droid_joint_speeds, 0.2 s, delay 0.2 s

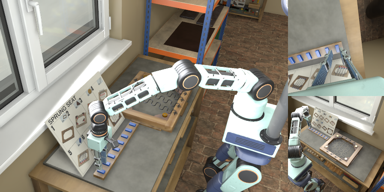R joints -42 68 -4 48 4 65 39, 549 432 88, 0 -1 -100, 1 100 -1, 28. Torso joints 411. Base. Camera 115 1137 1070, 28 -75 -60, -92 -38 5

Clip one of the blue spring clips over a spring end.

[0.00, 0.01, 0.00, -0.01, 0.00, 0.00, 0.00, 0.79, 0.000, 0.000, 0.000, 0.00]
